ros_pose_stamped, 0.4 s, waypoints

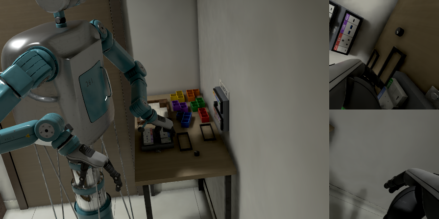R 276 -391 237, 0 0 -100, 100 0 0, 96, tips 15 -12 123, 21 106 124, 4 106 125. L 327 215 41, -10 32 -94, -96 -28 1, 26, tips 15 -18 124, 14 -73 125, 6 -45 63. Base. Camera 683 -1116 841, -23 87 -43, 97 21 -8
right_pose: {position: {x: 0.2762, y: -0.3908, z: 0.2365}, orientation: {x: 0.707, y: 0.708, z: 0.000, w: 0.000}}
right_gripper: {position: 0.0960}
right_thumb: {thumb_x: 0.0150, thumb_y: -0.0120, thumb_z: 0.1231}
right_index: {index_x: 0.0212, index_y: 0.1056, index_z: 0.1243}
right_middle: {middle_x: 0.0040, middle_y: 0.1063, middle_z: 0.1253}
left_pose: {position: {x: 0.3267, y: 0.2155, z: 0.0406}, orientation: {x: -0.787, y: 0.593, z: 0.139, w: 0.099}}
left_gripper: {position: 0.0265}
left_thumb: {thumb_x: 0.0146, thumb_y: -0.0176, thumb_z: 0.1242}
left_index: {index_x: 0.0144, index_y: -0.0732, index_z: 0.1250}
left_middle: {middle_x: 0.0063, middle_y: -0.0451, middle_z: 0.0626}
base: {forward: 0.0000, left: 0.0000, turn_left: 0.000}

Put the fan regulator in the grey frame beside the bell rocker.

right_pose: {position: {x: 0.2764, y: -0.3907, z: 0.2368}, orientation: {x: 0.707, y: 0.707, z: 0.000, w: 0.000}}
left_pose: {position: {x: 0.3267, y: 0.2154, z: 0.0398}, orientation: {x: -0.787, y: 0.593, z: 0.140, w: 0.098}}
left_gripper: {position: 0.0311}
left_thumb: {thumb_x: 0.0145, thumb_y: -0.0143, thumb_z: 0.1243}
left_index: {index_x: 0.0141, index_y: -0.0773, index_z: 0.1250}
left_middle: {middle_x: 0.0063, middle_y: -0.0451, middle_z: 0.0625}
